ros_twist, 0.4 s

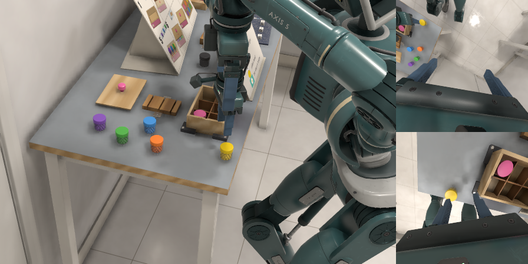R 299 -92 90, 1 0 -100, 19 -98 0, 50. L 352 223 440, 0 0 -100, 0 100 0, 110. Base. Camera 470 1058 1024, -7 -77 -64, -100 4 5

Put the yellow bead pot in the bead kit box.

right_twist: {linear: {x: -0.032, y: 0.063, z: -0.011}, angular: {x: 0.01, y: 0.01, z: -0.08}}
right_gripper: {position: 0.050}
left_twist: {linear: {x: 0.000, y: 0.000, z: 0.000}, angular: {x: 0.00, y: 0.00, z: 0.00}}
left_gripper: {position: 0.110}
cmd_vel: {linear: {x: 0.000, y: 0.000}, angular: {z: 0.000}}
